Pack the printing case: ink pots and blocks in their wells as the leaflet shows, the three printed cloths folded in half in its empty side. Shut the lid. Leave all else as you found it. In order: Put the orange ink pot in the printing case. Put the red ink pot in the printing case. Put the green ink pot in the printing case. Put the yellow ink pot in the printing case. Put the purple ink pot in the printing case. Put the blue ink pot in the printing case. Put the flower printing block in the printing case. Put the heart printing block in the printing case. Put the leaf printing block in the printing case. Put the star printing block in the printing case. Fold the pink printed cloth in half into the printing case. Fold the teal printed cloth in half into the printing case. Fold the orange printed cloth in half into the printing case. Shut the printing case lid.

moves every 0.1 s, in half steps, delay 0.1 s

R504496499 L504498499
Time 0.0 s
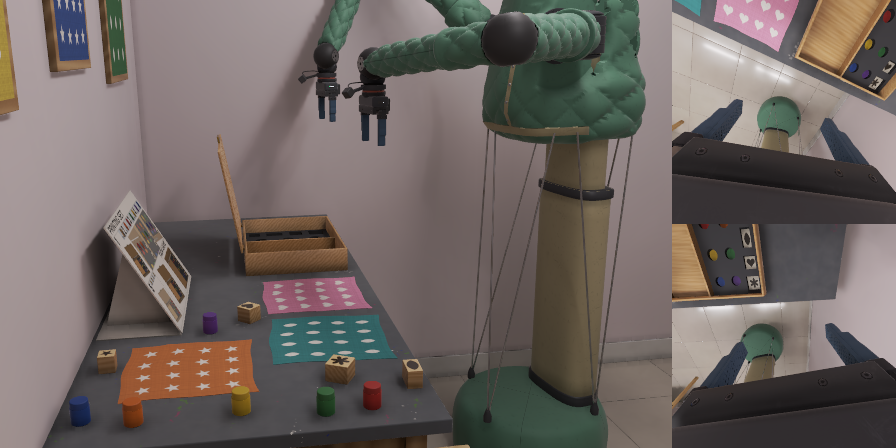C514 R491558861500600500468500595110e547402917 L525562737500600500468500595110e596493633

B501501499
B503503498
B506505496
L501498496 B508508494
B511511492
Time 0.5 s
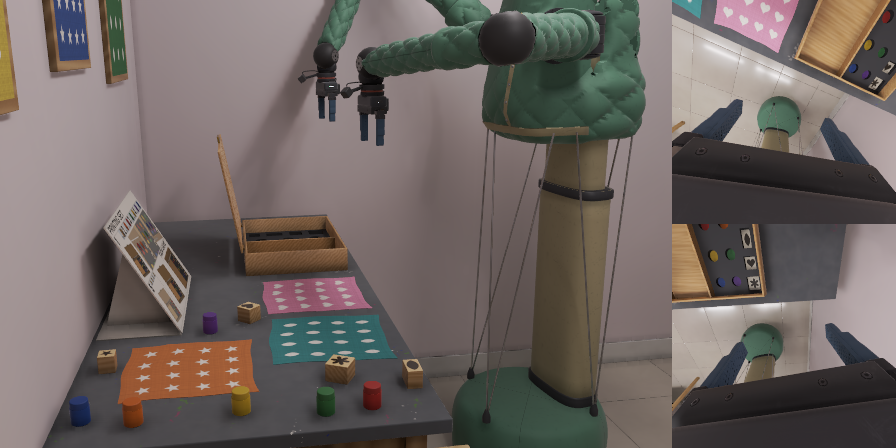C514 R491558860500600500469500595110e546402916 L523562736500600500469500595110e594493632

B514513489
B517515487
B519517486
B521520484
B524522483
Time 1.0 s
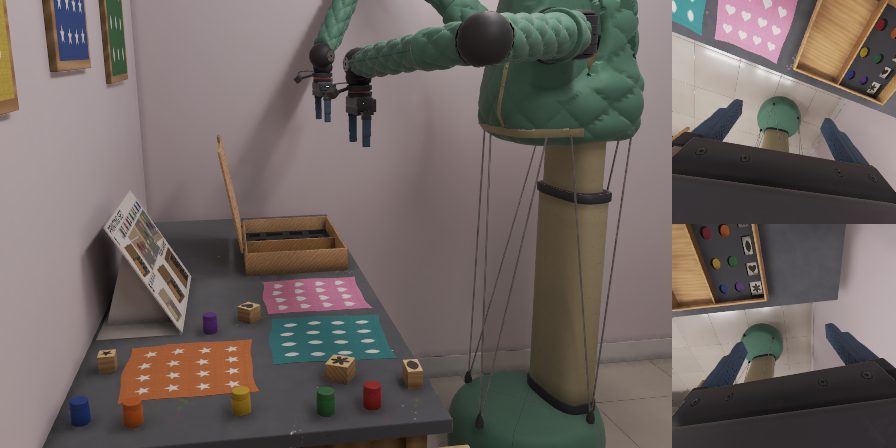C514 R487558858500600500473500596110e545402911 L514562732500600500473500596110e581493625

B526523481
B528525479
B529527479
B530528478
B531528477
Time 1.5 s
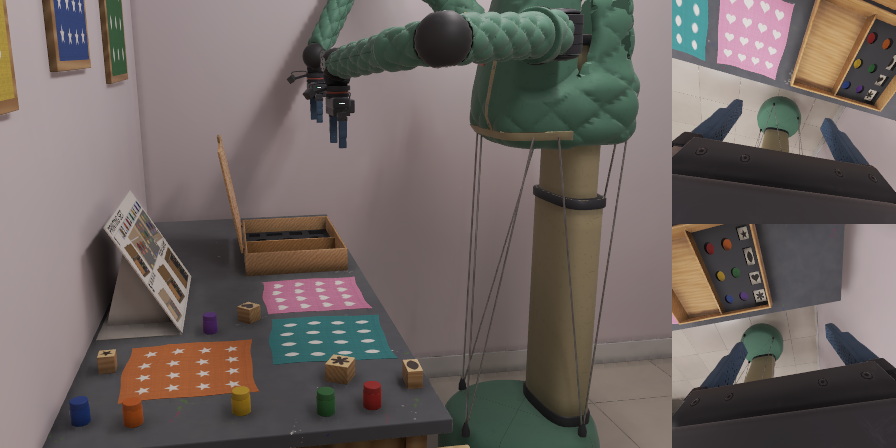C514 R481558854500600500481500598110e544402903 L498562727500600500481500598110e557493615

B532529476
B533530475
B533530476
B533530476
B533530476
